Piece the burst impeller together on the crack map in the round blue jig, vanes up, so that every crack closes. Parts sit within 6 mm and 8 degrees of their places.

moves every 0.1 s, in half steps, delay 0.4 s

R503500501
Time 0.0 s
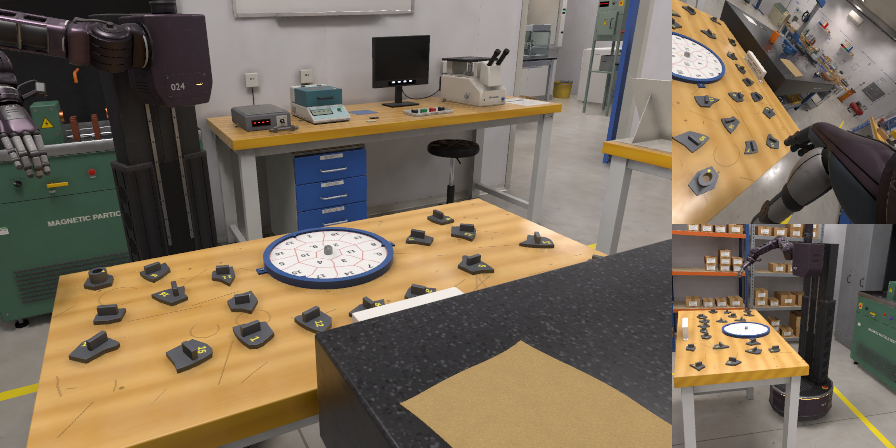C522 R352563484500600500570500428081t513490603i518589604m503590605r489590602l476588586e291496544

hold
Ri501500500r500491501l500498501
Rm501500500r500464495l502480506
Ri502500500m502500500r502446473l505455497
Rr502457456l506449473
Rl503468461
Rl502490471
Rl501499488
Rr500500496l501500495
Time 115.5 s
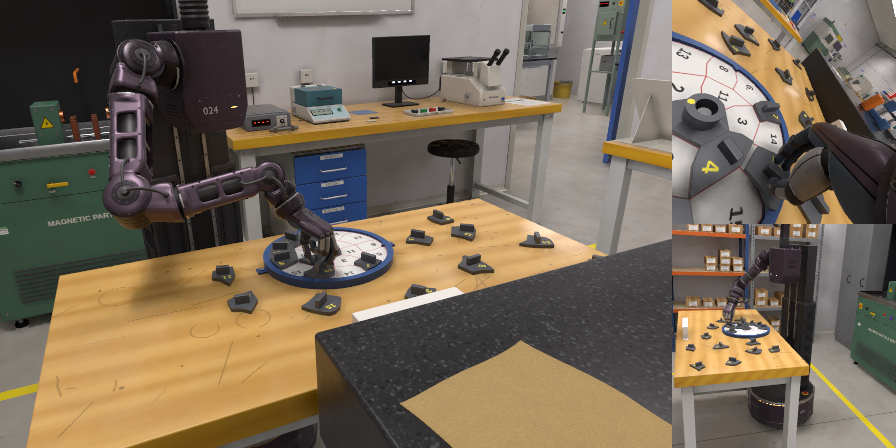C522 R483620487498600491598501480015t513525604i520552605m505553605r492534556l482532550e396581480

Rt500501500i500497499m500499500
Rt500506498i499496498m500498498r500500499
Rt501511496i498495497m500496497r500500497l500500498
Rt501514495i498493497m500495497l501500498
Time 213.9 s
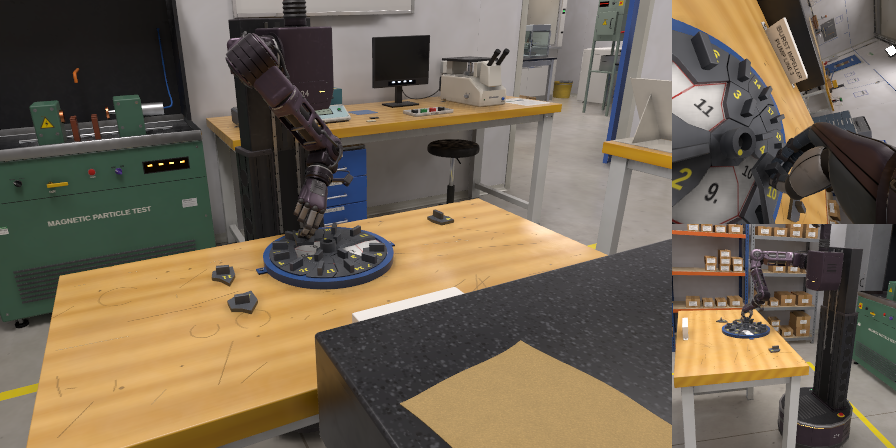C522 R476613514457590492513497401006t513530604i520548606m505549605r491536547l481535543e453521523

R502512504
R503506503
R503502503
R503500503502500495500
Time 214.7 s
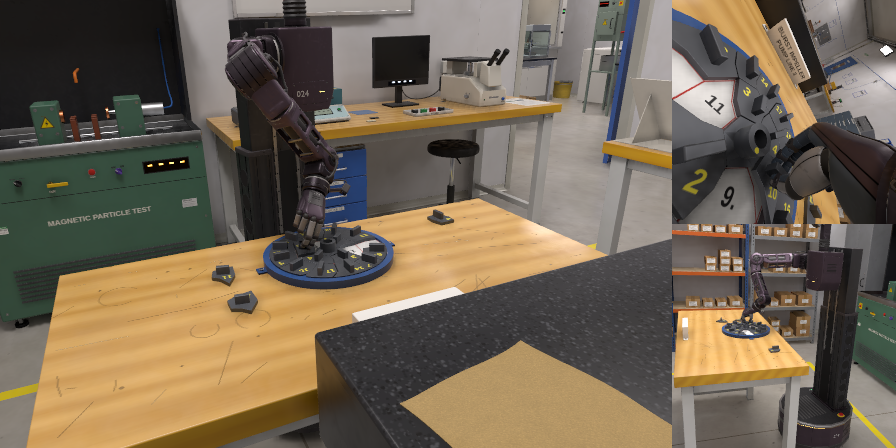C522 R476620514463592489514494401006t513530604i520548606m506549605r491536547l481535543e452526523

R495508498502500490500t501506498i499496498
R496506500502500495500t500502500i500499500m500499500
Rt500499500i500501500m500501500
Rt500497500i500503500m500504500
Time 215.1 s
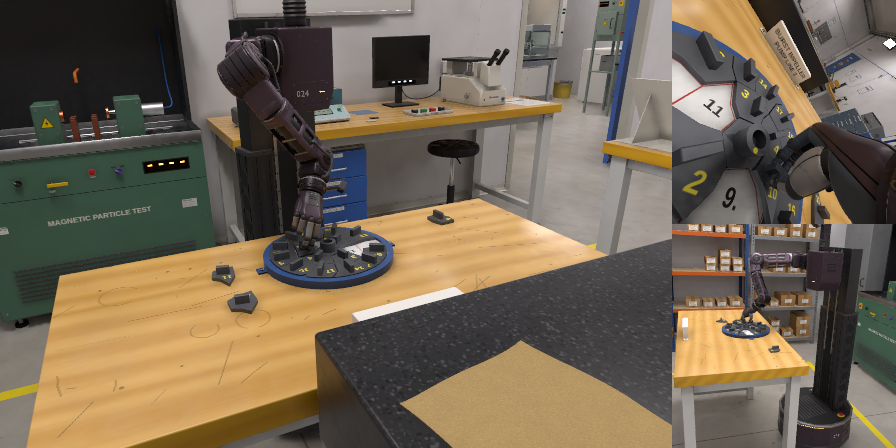C522 R476620514472596492514495401006t513530604i520548606m506549605r491536547l481535543e446526522

Rt500495500i500505500m500506500
Rm500504500
Rt500498500i500504500
hold
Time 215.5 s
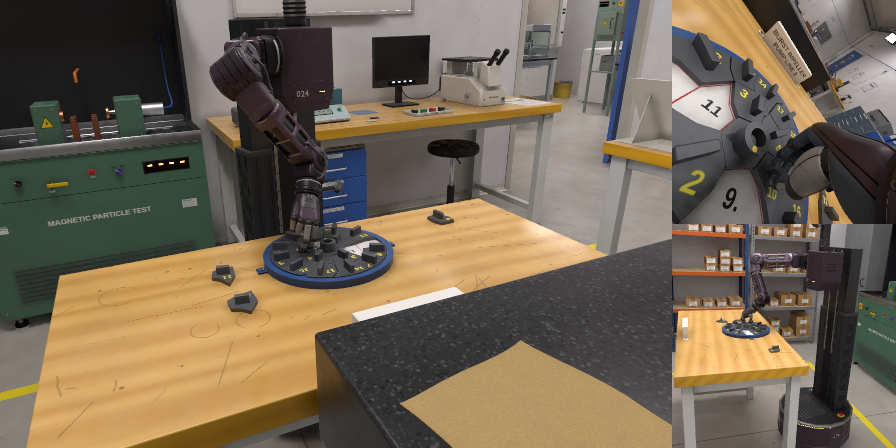C522 R475621513476597493514496401008t513528605i521549606m506550605r491536547l481535543e444527522

Ri500502500
hold
R501498502
Ri500499500
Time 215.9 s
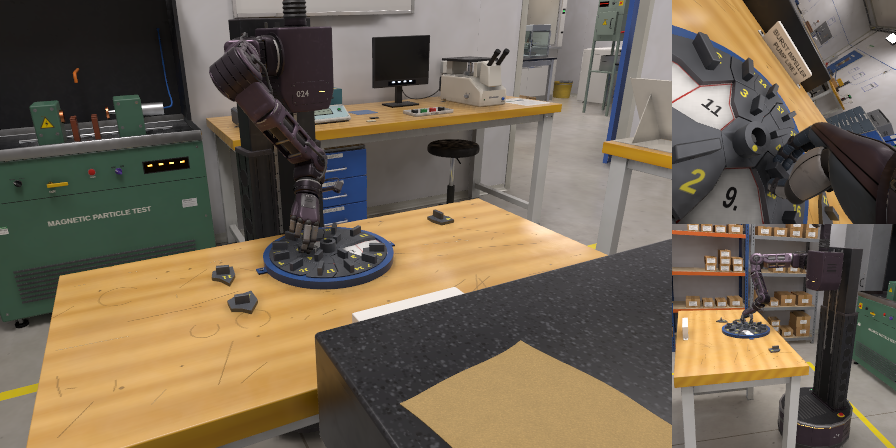C522 R475621513475597493514496401017t513524605i520553606m506554605r491536547l481535543e444527522

Ri500502500r500500501l500500501
Ri500501500r500499504l500498502
R501490502r500499503l501497503
R501474502i500499500r500498505l500499503e497480499
R496460500499500498500r500500503l501500502e483468497
R482452495500500496500r500501503l500500501
R463458486501502493500t500496500i500504500m500504500r500500502l500500501e428474501
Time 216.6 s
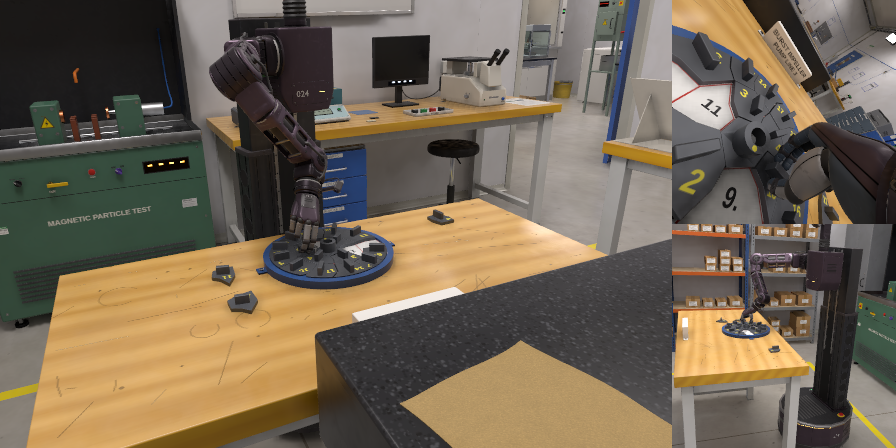C522 R475621513475597493514496401018t513524605i520555606m506554605r491535549l481534544e444527522

R439478478503502492500l500500501e397492506
R418492470504504489500l501500501e369506517
R402496464504504485500r500500501l501500501e338516536
R390496458503504483500r500500501l500500501e324524558
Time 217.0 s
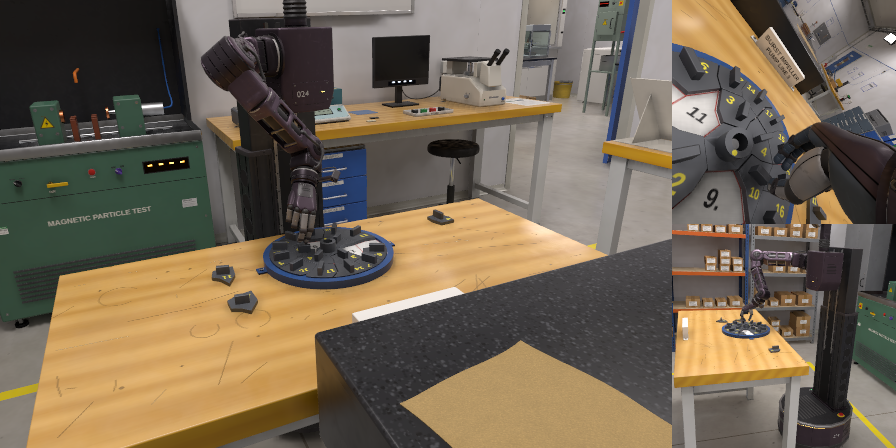C522 R472613512478597493513496401019t513524605i520555606m506555605r491535553l482533547e437520522

R386496458503504483500l500500501
R394500461503504483500r500499501l500500501
R409502465502504486500
R427508472502502490500l501500501
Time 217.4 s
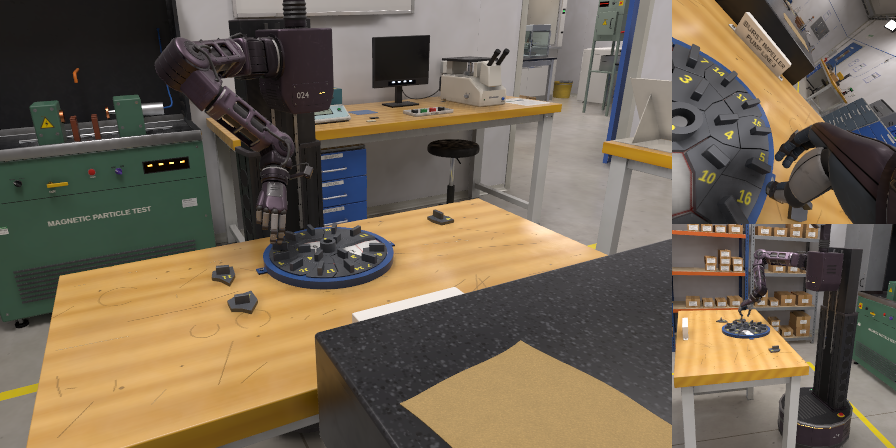C522 R454612505487599496511498401025t513521605i520559606m506558605r491535555l482533548e408523528

R449512480501502493500
R470514487
R484516494501502497500
R495514498
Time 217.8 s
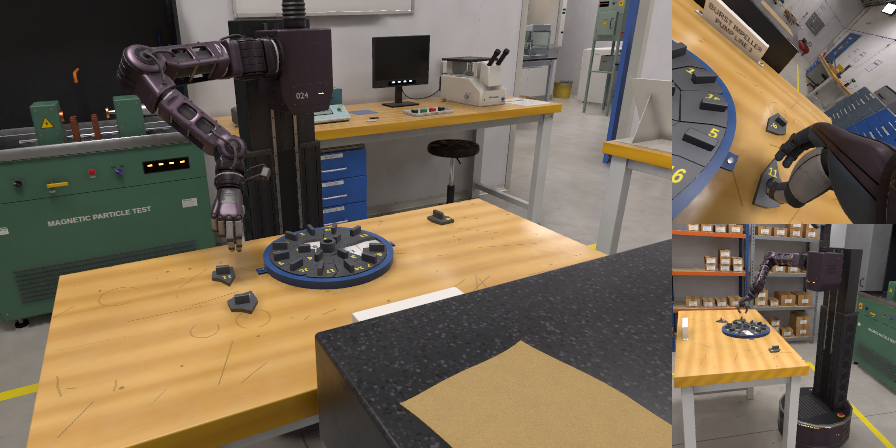C522 R437612498496600498508499400025t513521605i520559606m506558605r491534556l482533549e390524539

R500512500
R502508499
hold
hold
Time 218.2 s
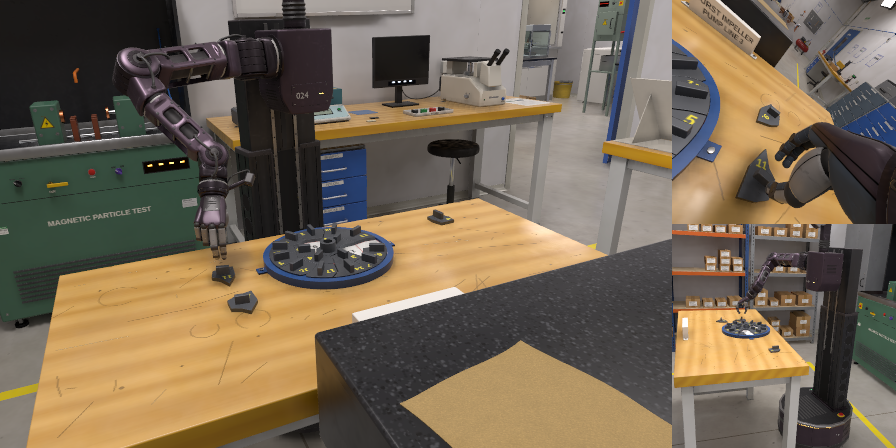C522 R431616496499600499508500400025t513521605i520559606m506558605r491534556l482533550e386526543

hold
R500516500t500501500i500498500
R501530497501498497500t500506499i499495499m499497499r500500499e512518492
R500536496t500505500i500494500m500495500
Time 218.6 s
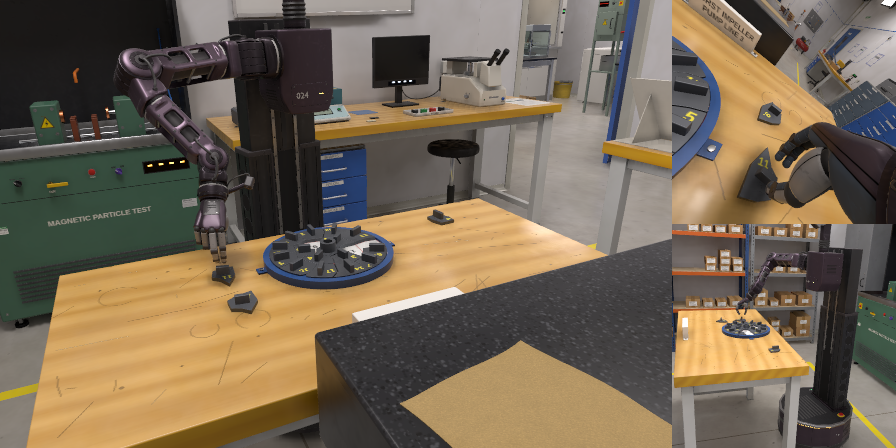C522 R431617496499600499507499400025t513521605i520559606m506558605r491534556l482533550e386526542

R499530498t500504500i500494500
R501520502t500503500i500495500m500496500
R501510502t500504500i500494500m500495500e504510498
R503504501t500504500i500494500m500495500e497508503
Rt500504500i500494499m500495500
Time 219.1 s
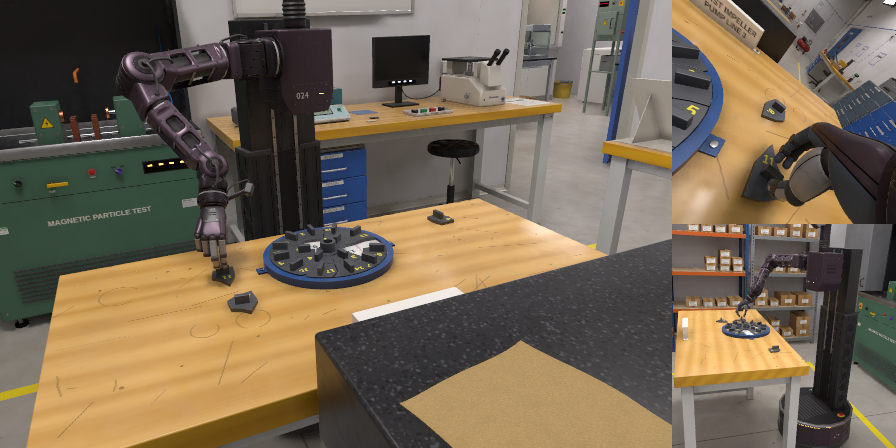C522 R431622495500600500508500400017t513525604i520554606m505555605r491534555l482533550e389529540

Rt500499500i500499499m500495500
Rm500497500
Rt500506498i499496499m500499499
Rt501513496i498493498m499498498r500501498l500500498
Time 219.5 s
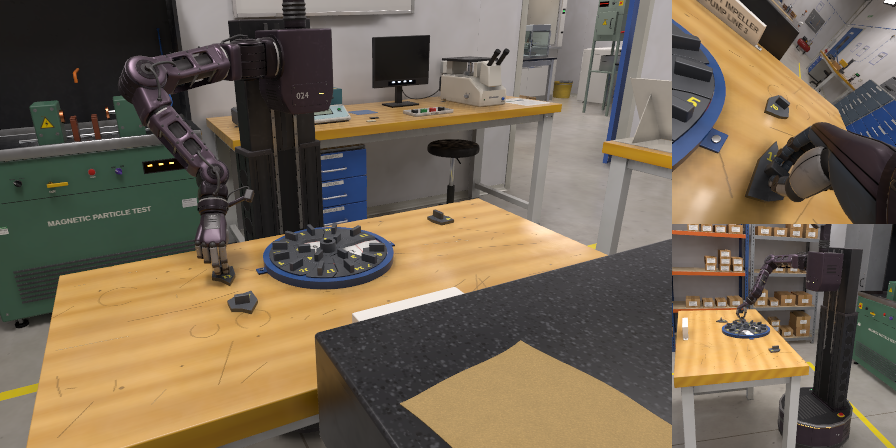C522 R431624495500600500508500400008t513528605i520548606m506549605r491534555l482533550e389531540

Rt501515496i498492498m499497498r500500497
R501492502m499496498
R501482502r500500498l501500498
R509468505m500495498r500500498
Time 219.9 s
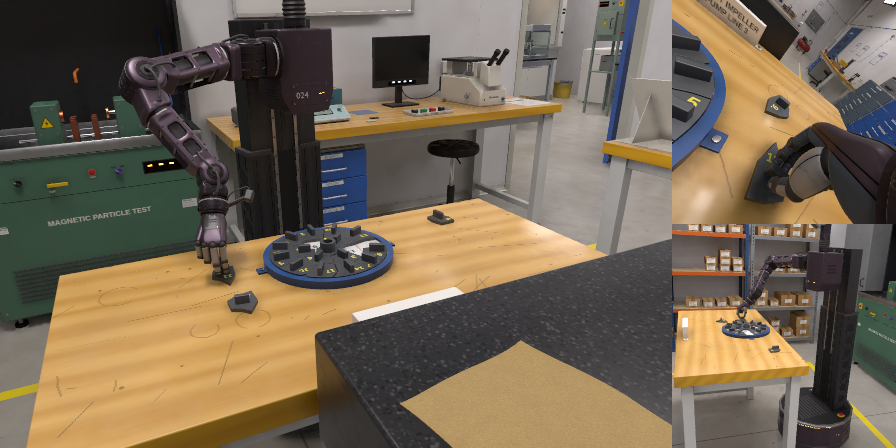C522 R431625495500600500508500400007t513527604i520547605m506547605r491534555l482533550e389531540

R521454508t502512496r500500498l501500498e480496518
R544444515501498502500e486502513
R566444522503498503500r500500498l500500498e504504498
R590448529504498505500e531498472
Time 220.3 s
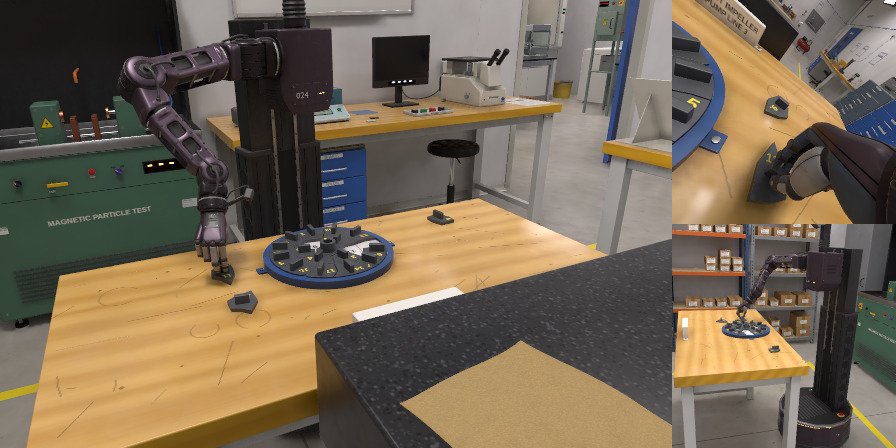C522 R431623495500600500508500400006t512529605i520546606m505548605r492534552l482533547e387530541

R610458533504498505500
R620470535504498505500i498492497r500501498l500501499
R621486537505498506500
R621496538505498506500e610508442
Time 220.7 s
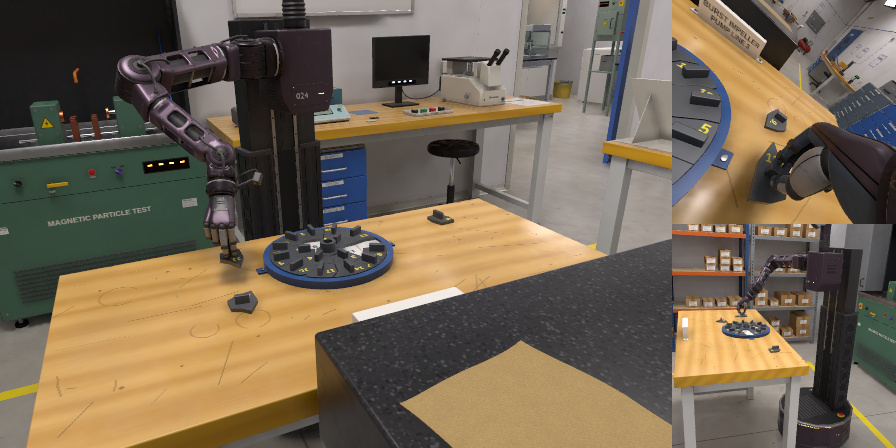C522 R440612498499600501509501400006t512529604i520546606m505548605r492533550l482533545e388530541

R621500538504498505500e621502448
R621500537504496505500
R621502537504496505500e629502469
R614502537504498505500e633488478
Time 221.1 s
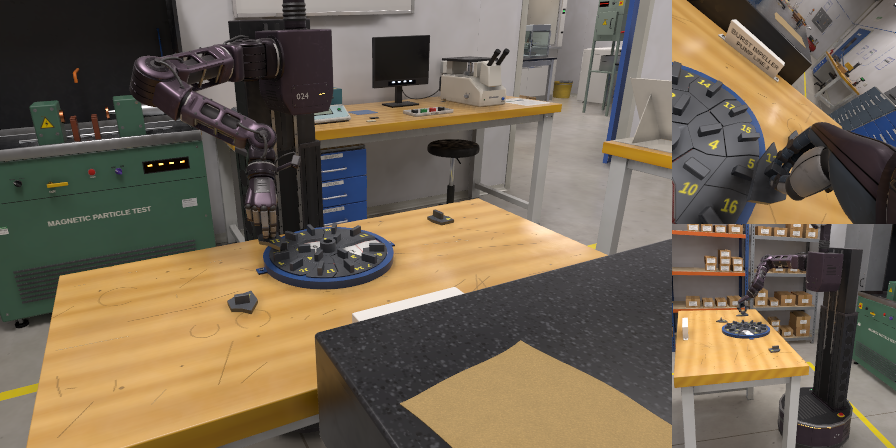C522 R463608505495600504510505401006t512529604i520547606m505548605r492534548l482534544e406531529

R601498532504498505500e622474487
R578500526e596482497
R555506519e563494502
R532512512e541500503
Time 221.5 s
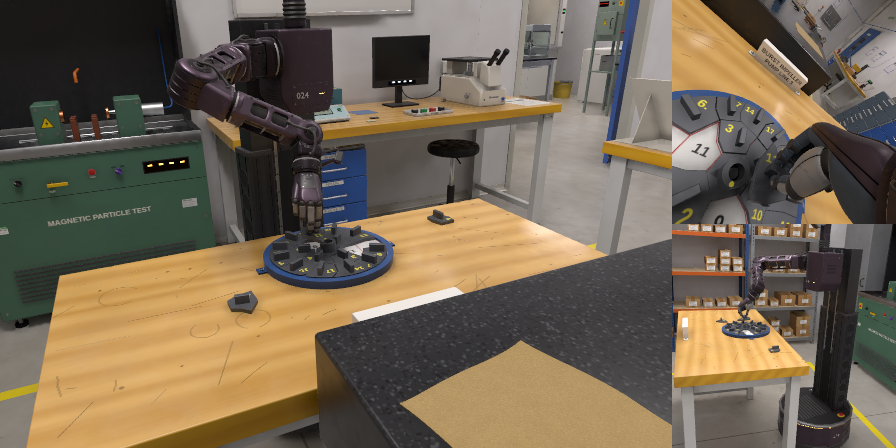C522 R486608512491599507512508401006t512529604i519547606m505548605r492534548l482534544e431530523

R517514508501500502500
R508514503
R503512503
R501508502
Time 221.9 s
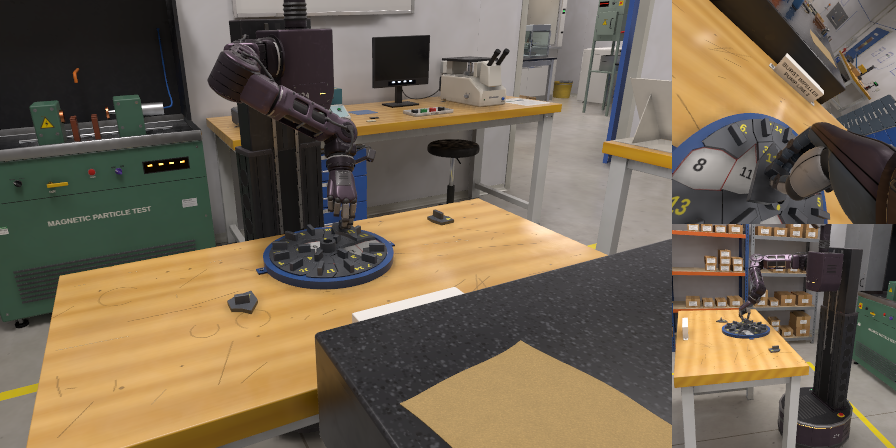C522 R501609516490599509512510401006t512529604i519547606m505548605r492534548l482534544e446528522

hold
hold
hold
R498510501497506493500
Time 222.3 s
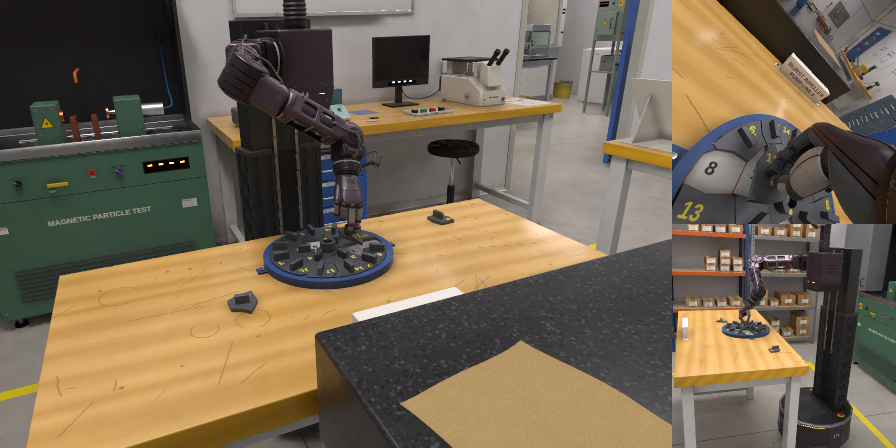C522 R502612516489599509512511401006t512529604i519547606m505548605r492534548l482534544e448529523

R496522502493512490500
R496528502494510492500
R499522503
R501516502
R501512502
